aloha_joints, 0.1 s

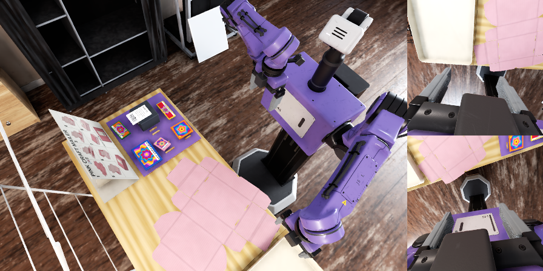R joints 151 25 86 97 101 130 -150, 298 -37 1335, -1 0 -100, 0 -100 0, 94. L joints 170 -1 -18 95 31 -90 8, 469 357 1218, -1 0 -100, 0 -100 0, 94. Torso joints 788. Base. Camera 758 309 2000, -27 -41 -87, -85 52 2
[2.960, -0.011, -0.323, 1.653, 0.533, -1.574, 0.132, 1.00, 2.629, 0.439, 1.500, 1.693, 1.759, 2.277, -2.617, 1.00, 0.788, 0.000, 0.000, 0.000]

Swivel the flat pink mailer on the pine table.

[2.955, -0.010, -0.321, 1.648, 0.534, -1.575, 0.134, 1.00, 2.628, 0.443, 1.496, 1.692, 1.755, 2.278, -2.624, 1.00, 0.788, -0.022, -0.001, 0.079]
